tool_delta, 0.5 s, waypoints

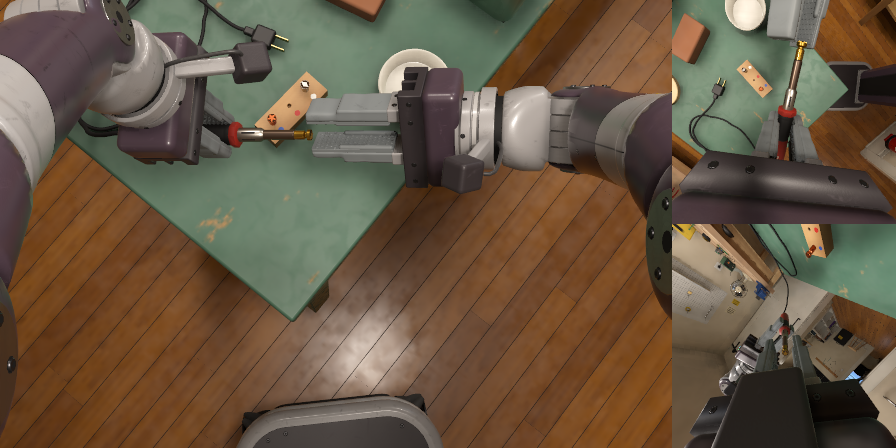R -7 660 193, -97 25 7, 14 75 -65, 25. L -110 675 193, 26 97 -1, -7 1 -100, 19. Camera 824, 0 99 16, 100 0 0

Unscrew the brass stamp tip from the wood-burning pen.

R500500518500500498500 L500500500500500500481
